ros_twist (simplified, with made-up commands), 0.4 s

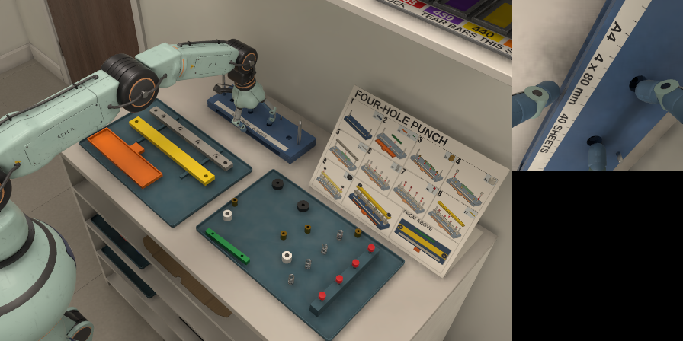R 755 7 44, 21 -1 -98, 98 -1 21, 75, tips 0 -46 147, 40 23 147, -40 23 147. Base. Camera -118 -868 1125, 49 48 -73, 70 -71 0

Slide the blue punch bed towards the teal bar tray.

twist: {linear: {x: -0.001, y: 0.001, z: -0.013}, angular: {x: 0.00, y: 0.00, z: 0.00}}
gripper: {position: 0.076}
thumb: {thumb_x: 0.000, thumb_y: 0.000, thumb_z: 0.000}
index: {index_x: 0.000, index_y: 0.000, index_z: 0.000}
middle: {middle_x: 0.000, middle_y: 0.000, middle_z: 0.000}
cmd_vel: {linear: {x: 0.000, y: 0.000}, angular: {z: 0.000}}
